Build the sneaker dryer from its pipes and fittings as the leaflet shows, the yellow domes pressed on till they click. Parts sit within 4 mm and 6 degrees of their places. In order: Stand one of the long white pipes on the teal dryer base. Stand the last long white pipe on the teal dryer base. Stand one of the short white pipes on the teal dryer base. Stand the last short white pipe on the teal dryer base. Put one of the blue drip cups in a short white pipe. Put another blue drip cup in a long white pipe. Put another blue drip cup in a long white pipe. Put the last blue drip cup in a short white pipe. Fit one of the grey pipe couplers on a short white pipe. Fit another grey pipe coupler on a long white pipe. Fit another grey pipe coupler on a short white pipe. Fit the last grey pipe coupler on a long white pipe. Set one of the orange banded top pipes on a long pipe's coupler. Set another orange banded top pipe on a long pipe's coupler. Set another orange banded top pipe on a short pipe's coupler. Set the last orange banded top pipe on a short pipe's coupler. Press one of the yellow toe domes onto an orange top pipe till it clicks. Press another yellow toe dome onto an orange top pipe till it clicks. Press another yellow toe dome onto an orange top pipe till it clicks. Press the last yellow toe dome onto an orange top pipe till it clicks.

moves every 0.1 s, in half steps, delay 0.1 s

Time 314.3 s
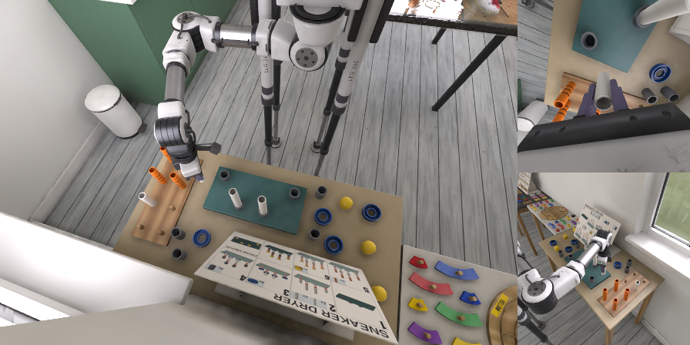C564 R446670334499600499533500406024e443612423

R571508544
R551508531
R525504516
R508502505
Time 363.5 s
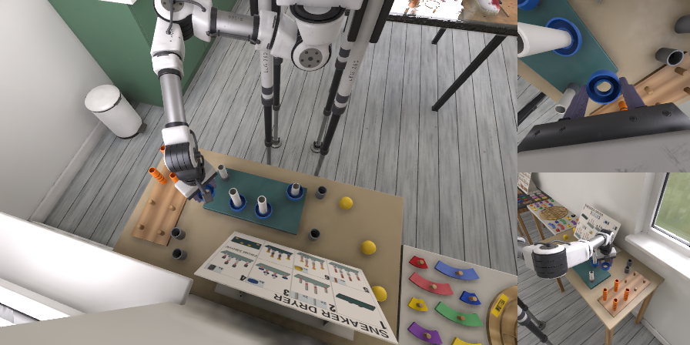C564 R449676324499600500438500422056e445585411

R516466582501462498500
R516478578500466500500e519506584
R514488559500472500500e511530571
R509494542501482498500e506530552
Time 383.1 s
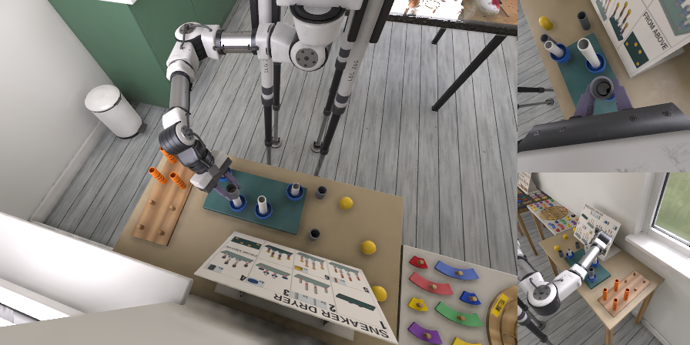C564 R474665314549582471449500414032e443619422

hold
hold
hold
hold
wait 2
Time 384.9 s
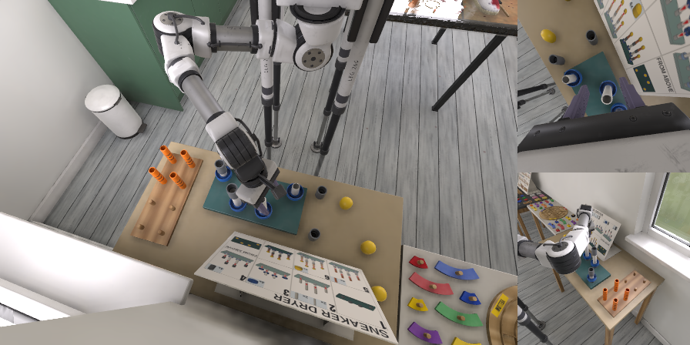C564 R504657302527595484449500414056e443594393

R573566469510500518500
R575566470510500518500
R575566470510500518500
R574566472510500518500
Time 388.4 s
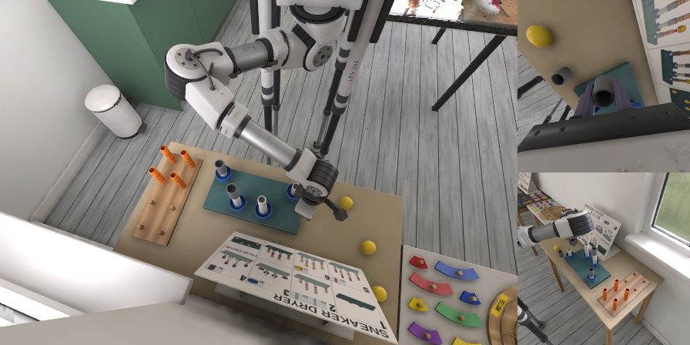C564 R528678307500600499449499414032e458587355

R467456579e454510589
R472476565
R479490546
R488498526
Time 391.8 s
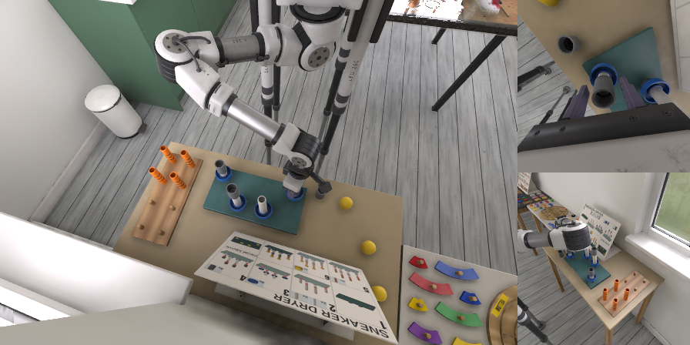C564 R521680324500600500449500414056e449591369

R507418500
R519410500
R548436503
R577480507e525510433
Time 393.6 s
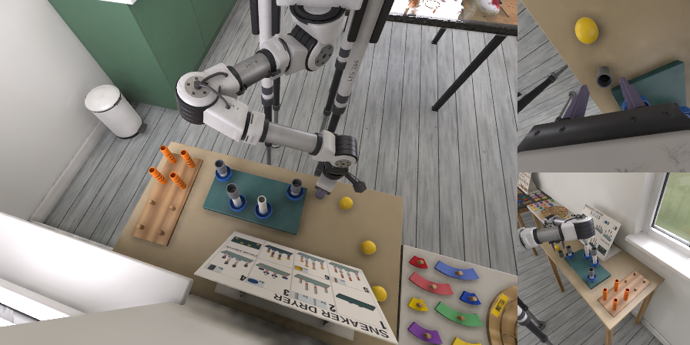C564 R545686326500600500449500414056e462600345

R497562501
R497558501500500500479
R499546502
R499532502
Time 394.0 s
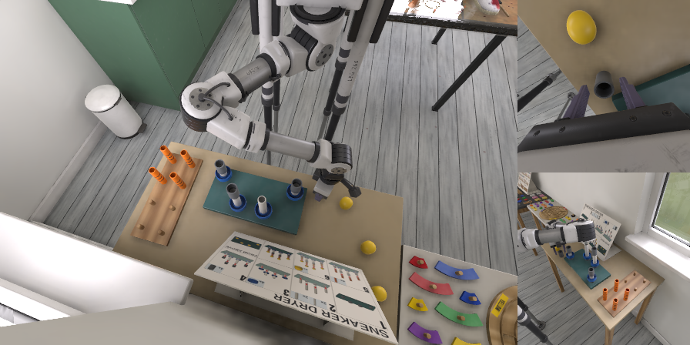C564 R545696326500600500449500414056e462605343

R500516500
R500506500
hold
R500500500500500500484
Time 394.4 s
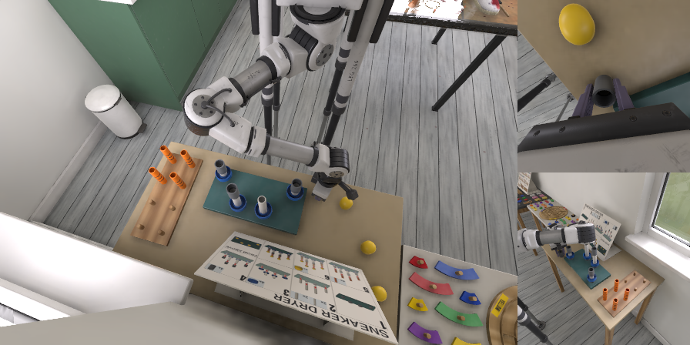C564 R545701326500600500449500414035e463608343

hold
hold
hold
R500472500
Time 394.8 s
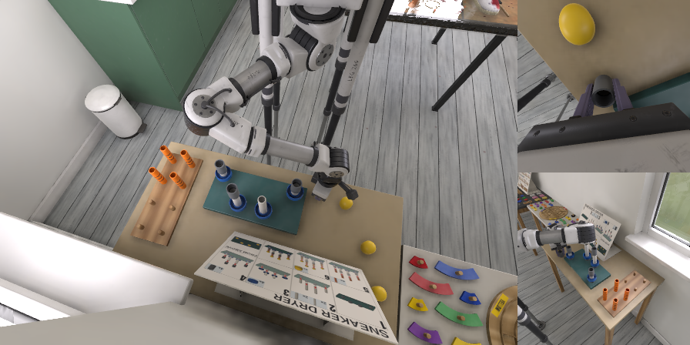C564 R545701326500600500449500414033e463608343

R498442499
R491412496
R480396494
R468390491
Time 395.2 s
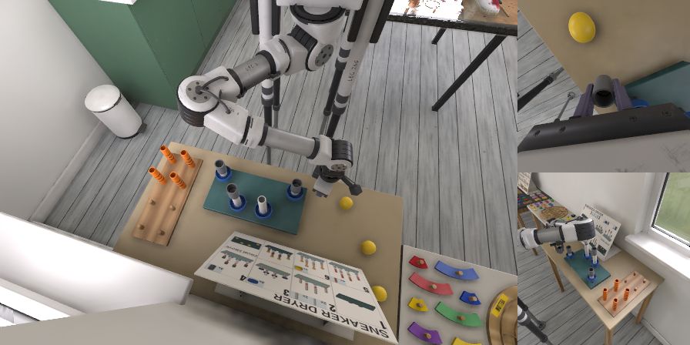C564 R544688325500600500449500414033e461601345

R456392488e468442567
R443400482
R430410478
R412434473
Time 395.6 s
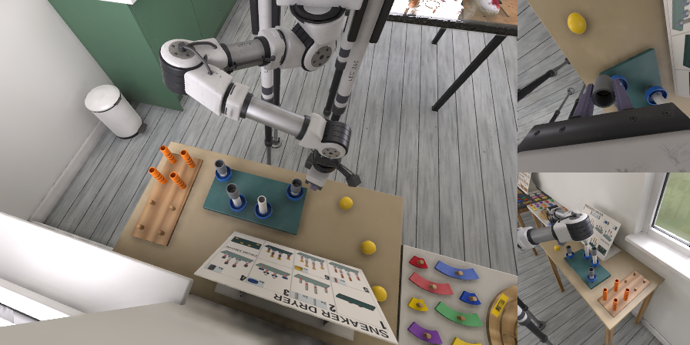C564 R534667322500600500449500414033e455589358

R398456469
R388472467
R388476467
R389480468
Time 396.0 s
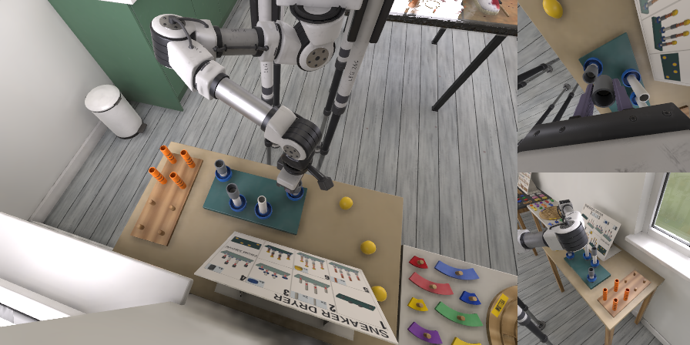C564 R514658316500600500449500414033e448586375

R397480468
R418484475
R443488482
R471494490
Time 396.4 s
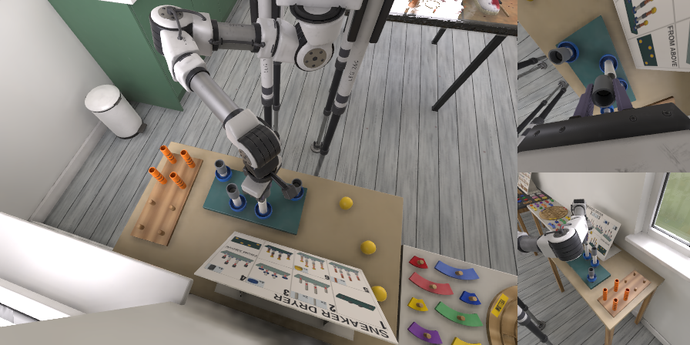C564 R495654311500600500449500414033e445587385

hold
hold
hold
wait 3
R504508498
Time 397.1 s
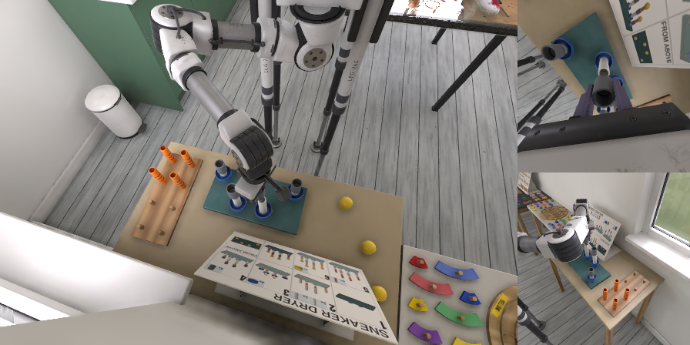C564 R493654310500600500449500414033e445587386

R507516493
R508520491
R507520493
R505522496
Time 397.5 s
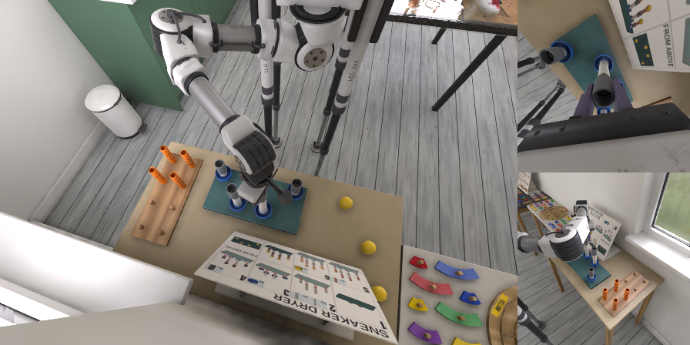C564 R494657308500600500449500414033e445588384

R503526499
R500530500
R500530500
R500530500
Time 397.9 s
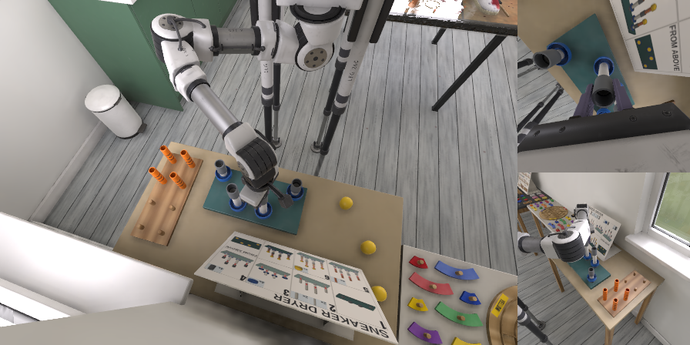C564 R495662308500600500449500414033e445590383

R500526500
R500516500
R500506500
hold
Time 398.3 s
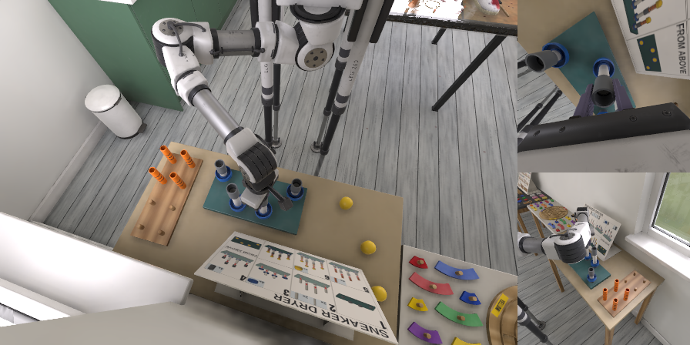C564 R495666308500600500449500414033e445592382

hold
R500504500501500498524
R500502500
hold
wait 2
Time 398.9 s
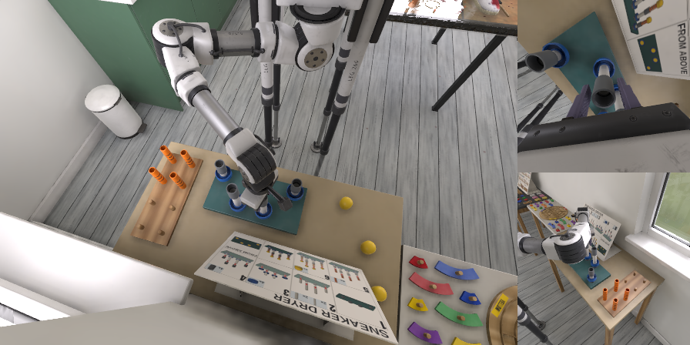C564 R495666308500600500449500414055e445593382

hold
hold
R496472502
R491444506
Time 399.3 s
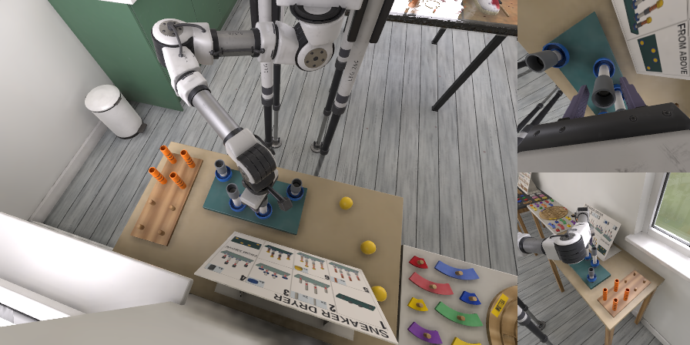C564 R495666308501600500449501414057e445593382

R483416511
R472408520500500500491
R448424535
R424454553
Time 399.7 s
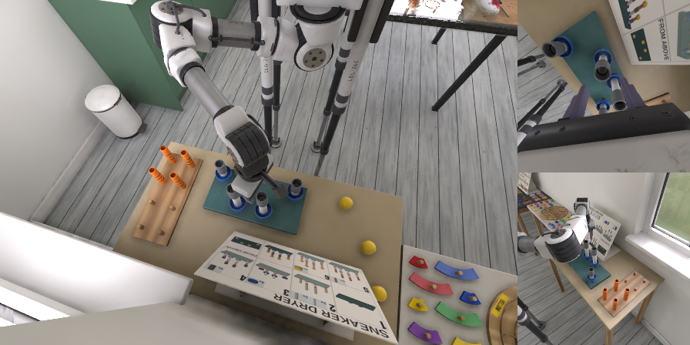C564 R490649311500600500449500414057e445586388

R410482565
R406498567
R407516566502500501500
R411530563
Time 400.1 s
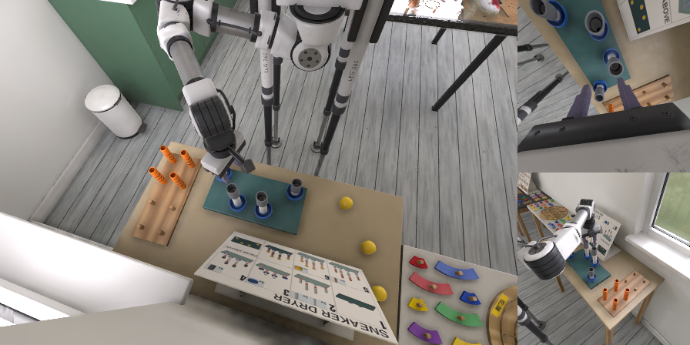C564 R472646324501600500449500414048e444586408

R411540563
R413544563
R413546563
R414548561
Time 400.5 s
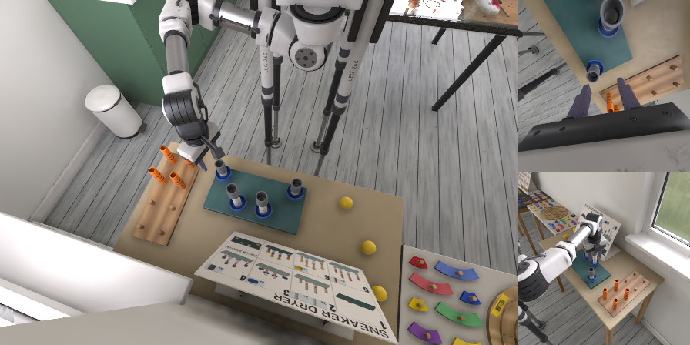C564 R454654336501600500449500414048e446592425

R413548560
R414546561
R416544559
R422542557
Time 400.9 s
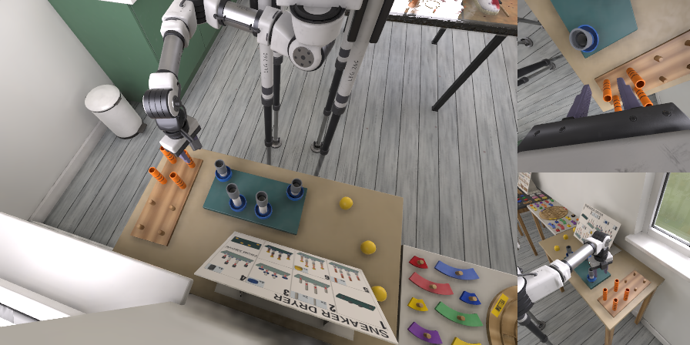C564 R437663348501600500449500414048e448598437

R438534543
R458524532
R477512516
hold
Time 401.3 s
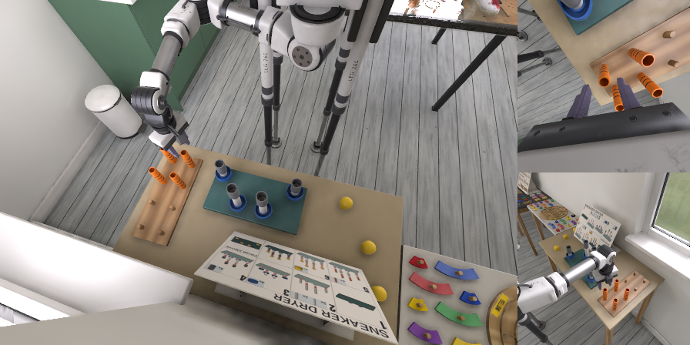C564 R425670356501600500449500414048e451602443

hold
hold
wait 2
R500518500e499518502
R500538500
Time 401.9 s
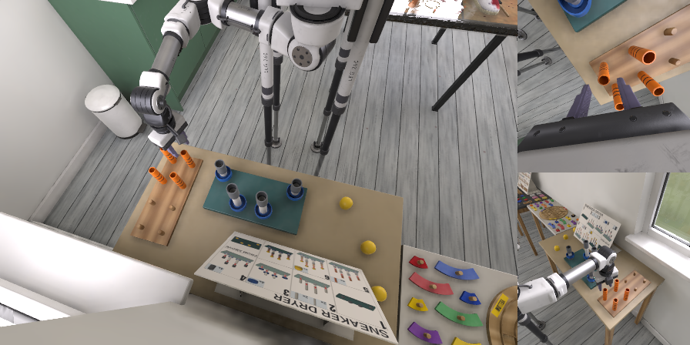C564 R425670357500600500449500414048e451603443

R501558498
R501562498
R500558500
R500546500500500500478
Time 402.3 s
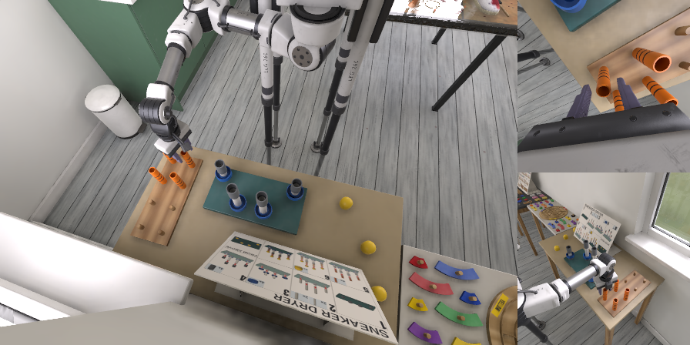C564 R425683356500600500449501414048e450610442

R500532500
R502524501
R499514502
hold
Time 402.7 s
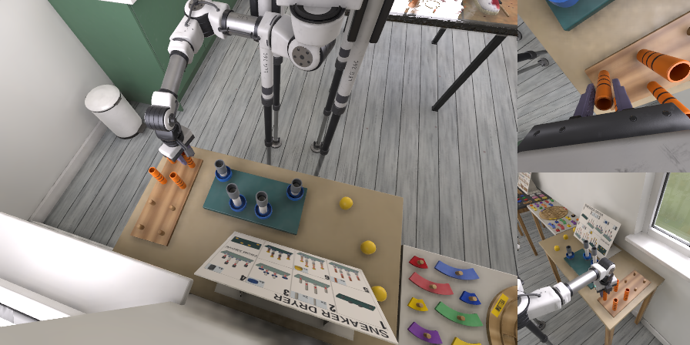C564 R425688357500600500449500414026e450613442

hold
R500500500500500500485
hold
hold
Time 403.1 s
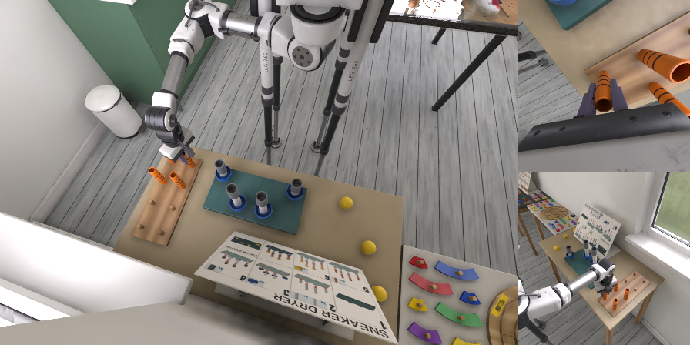C564 R425688357500600500449500414024e450613442

hold
R500474500
R504448498
R518424488
R535418475500500500500
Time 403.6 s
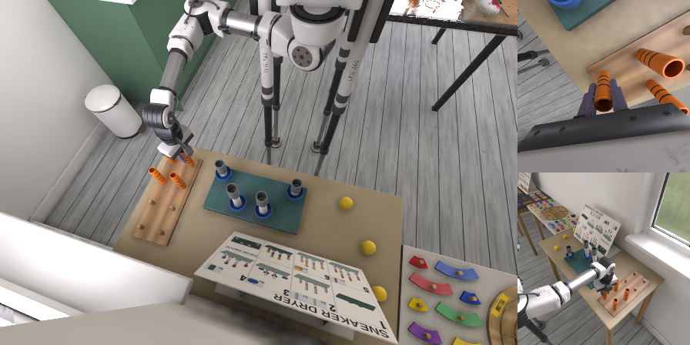C564 R425683356500600500449500414024e450610442

R550414464
R558418459
R562420457
R563422455
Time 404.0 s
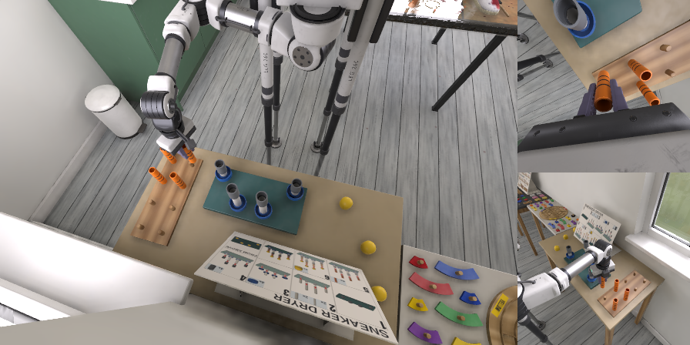C564 R434667350500600500449500414024e449601439

R564424453
R565428452
R571434451
R576440447
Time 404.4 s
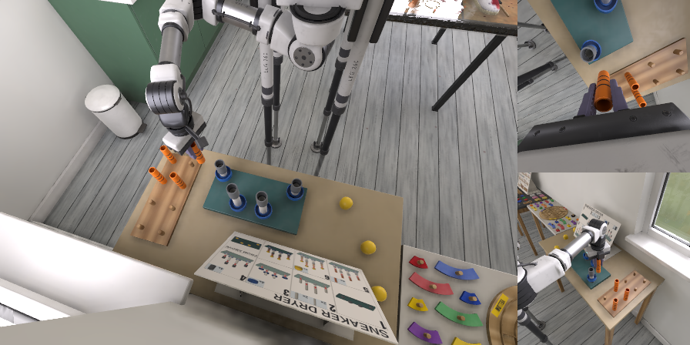C564 R447651341500600500449500414024e448592432

R579446444
R579450444
R581456443
R583464439
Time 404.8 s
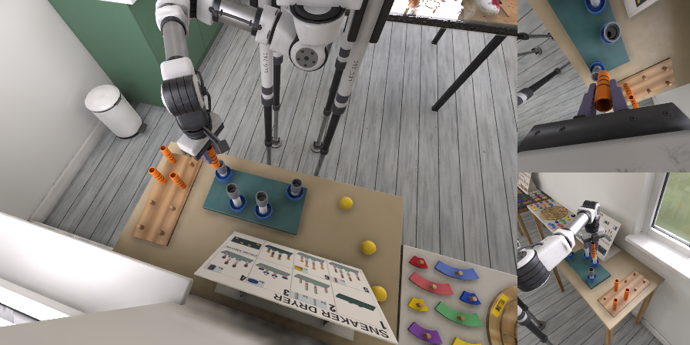C564 R463640330500600500449500414024e446584419

R587476437
R588488438e500486412
R587496440e495514406
R579498444e498520408
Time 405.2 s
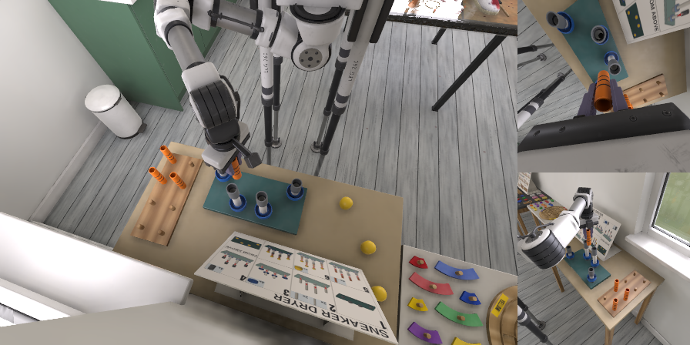C564 R483634317500600500449500414024e446580397

R563500455e504510428
R544498469
R523498484
hold
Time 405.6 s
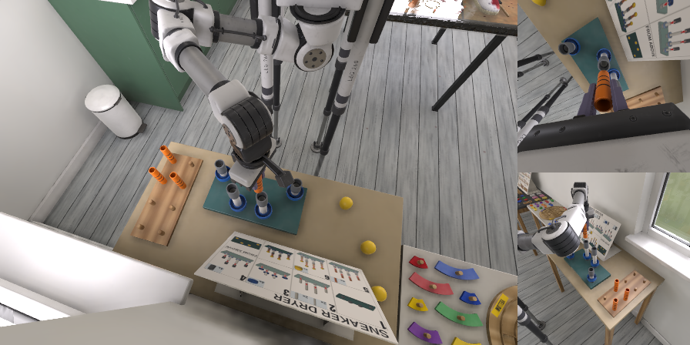C564 R494634309500600501449500414024e447581387

hold
hold
hold
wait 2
R500516500
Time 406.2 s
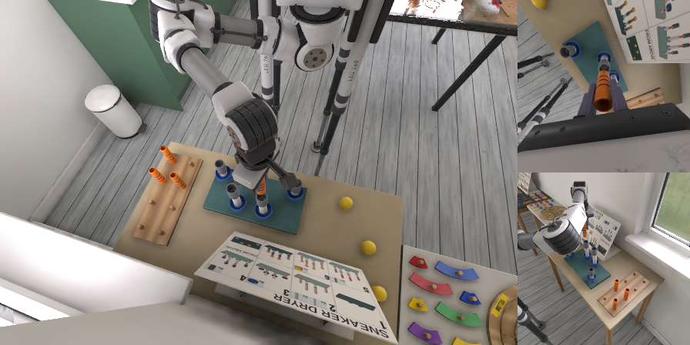C564 R495634308500600500449500414024e448580386

R500530500
R501538498
R499536497
R498532499
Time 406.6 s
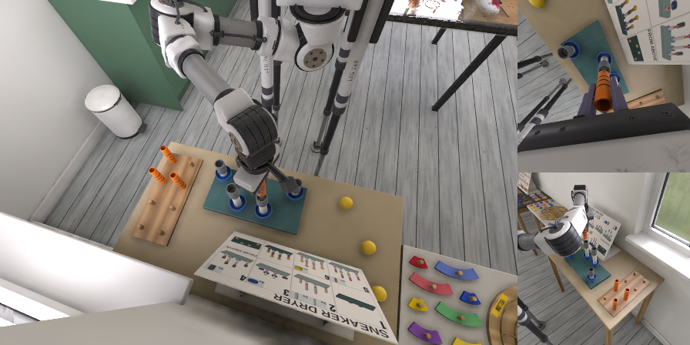C564 R495639308500600500449500414024e447582385

R500526500
R500522500
R500522500
R500522500
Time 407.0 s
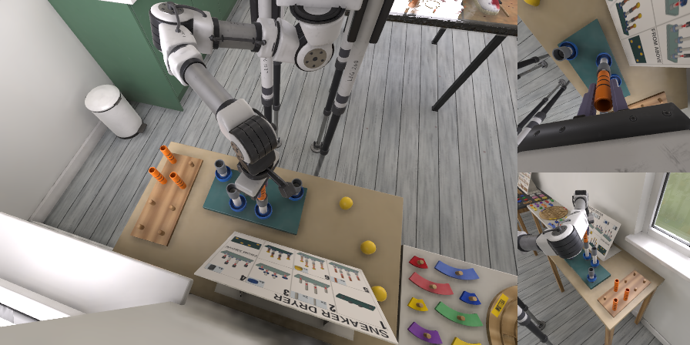C564 R495644308500600500449500414024e446585385

R500522500
R500522500
R500520500
R500514500
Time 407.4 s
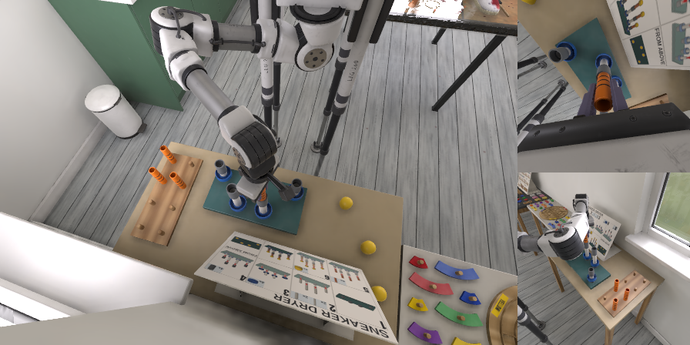C564 R495649308500600500449500414024e446587384

hold
R500506500
R500506500500500500500
hold
R500504500500500500523
R500502500
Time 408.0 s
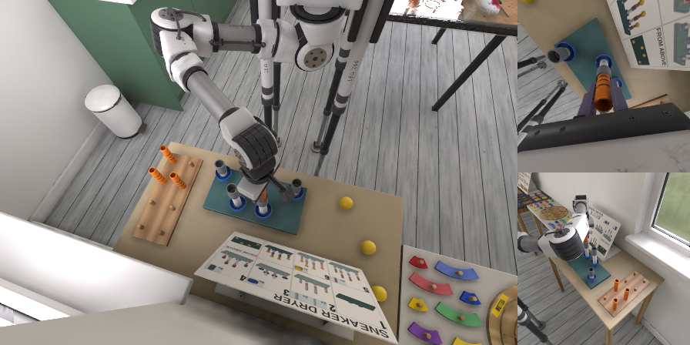C564 R495650308500600500449500414024e446587384

hold
R500500500
hold
hold
hold
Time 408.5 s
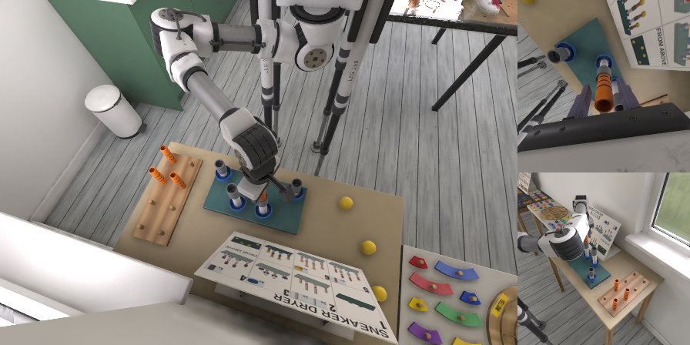C564 R495650308500600500449500414047e446587384

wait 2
R497476501
R494448501
R492420502
R487410506
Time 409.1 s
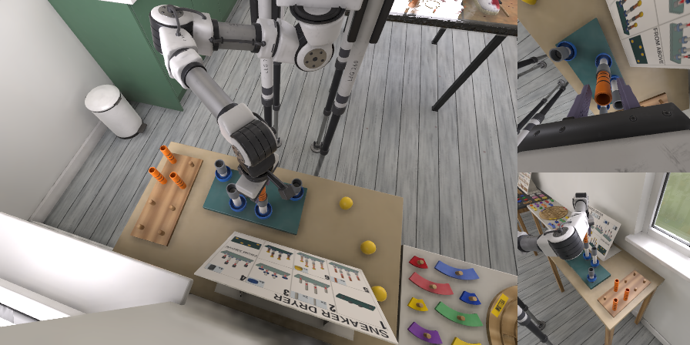C564 R494645308500600500449500414047e446585385

R464424515
R437454523
R418500530
R413534531
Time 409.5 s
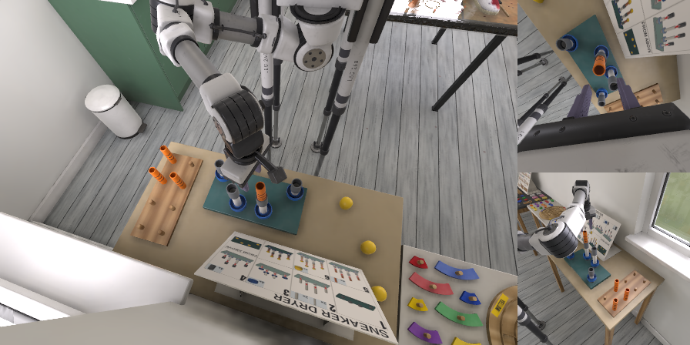C564 R487631311500600500449500414047e447580392

R410554532
R410556532
R411556533
R411554533
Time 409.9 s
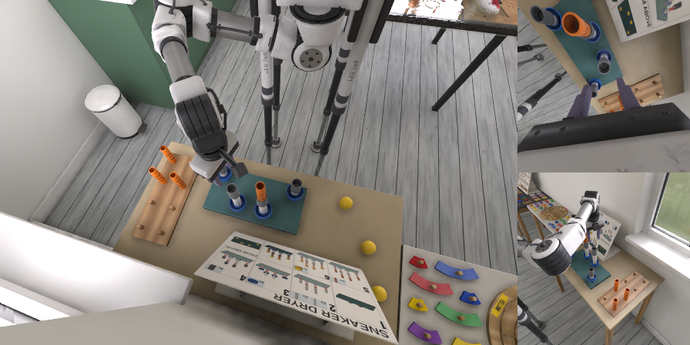C564 R467640318500600500449500414047e443590406

R411554533
R411556533
R410554532
R410554532
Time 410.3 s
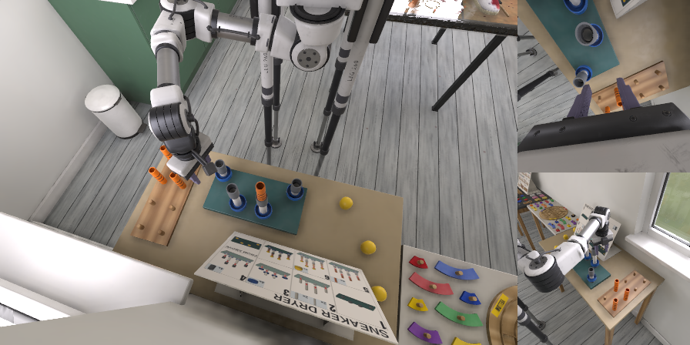C564 R449652324500600500449500414047e443597416

R411554533
R411554533
R414552532
R419548528
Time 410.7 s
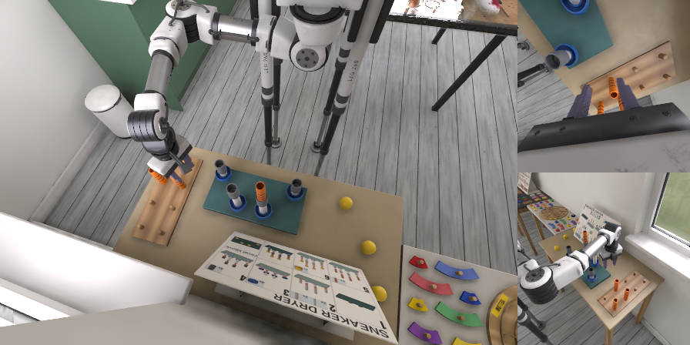C564 R431663331501600500449500414047e443603421

R438538522
R457526515
R480514508
hold
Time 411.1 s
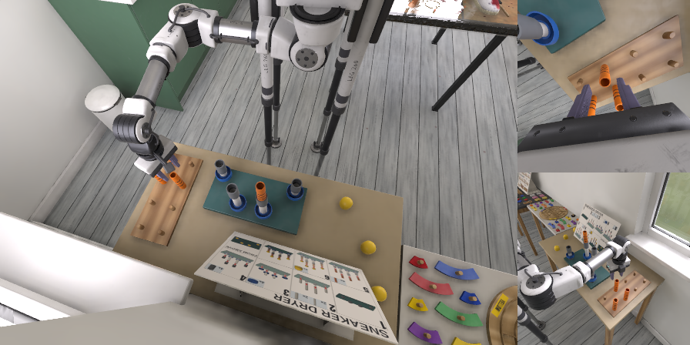C564 R420669334501600500449500414047e443606422

R500500500
hold
hold
R500518500
R500538500
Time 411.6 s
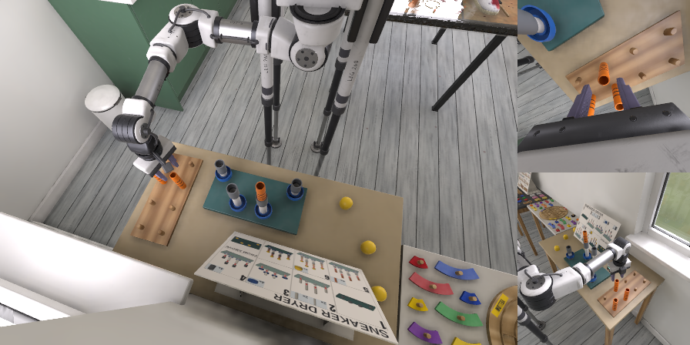C564 R419670335500600500449500414047e443607422

R500558500
R500562500
R500558500
R502546501500500500479
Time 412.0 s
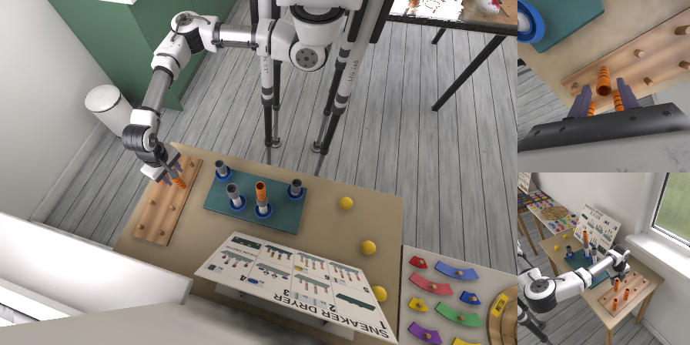C564 R419681335500600500449500414047e443612422

R500534500
R500524500
R500512500
hold
